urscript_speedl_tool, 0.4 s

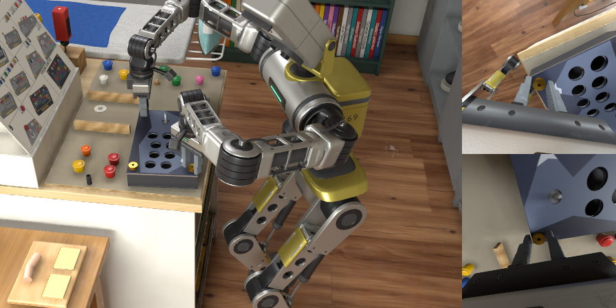R -215 1129 1521, 0 100 0, 2 0 -100, 31. L -62 1129 1269, 0 100 0, -75 0 66, 31. Base. Camera 2071, 2 65 76, 100 -4 0

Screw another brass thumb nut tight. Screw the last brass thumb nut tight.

speedl(in_tool([0.000, -0.001, 0.001, 0.00, 0.00, -1.34]), a=5) # right
rq_move(184) # right
speedl(in_tool([0.000, 0.000, 0.001, 0.00, 0.00, -1.34]), a=5) # left
rq_move(184) # left
set_base([0.000, 0.000, 0.000])
